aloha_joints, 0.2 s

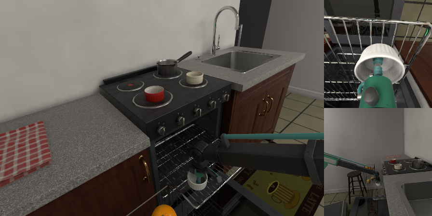R joints 7 63 215 222 0 -62 -7, 861 -94 572, 2 0 -100, 0 100 0, 0. Torso joints 687. Camera 654 378 1266, 55 -67 -50, -80 -60 -8
[0.117, 1.092, 0.215, 0.222, 0.004, -1.075, -0.118, 0.00, 0.687]

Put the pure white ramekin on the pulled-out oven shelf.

[0.117, 1.090, 0.215, 0.222, 0.005, -1.072, -0.119, 1.00, 0.687]
